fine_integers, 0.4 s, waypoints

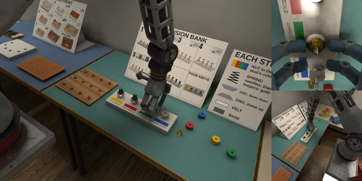R 644 -209 49, -1 0 -100, 100 1 -1, 29, tips 18 -23 131, 18 23 130, -18 22 130, -18 -22 130. Base. Camera 120 -429 575, 68 40 -62, 55 -84 6
64427,-20919,4928,-22024,-22294,71,2947,1842,-2294,13074,1842,2253,13044,-1842,2222,13019,-1842,-2236,13040,0,0,0

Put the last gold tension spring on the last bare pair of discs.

64433,-20919,6972,-22029,-22299,-66,2953,1842,-2287,13075,1842,2241,13052,-1842,2233,13011,-1842,-2247,13031,2,-52,-1
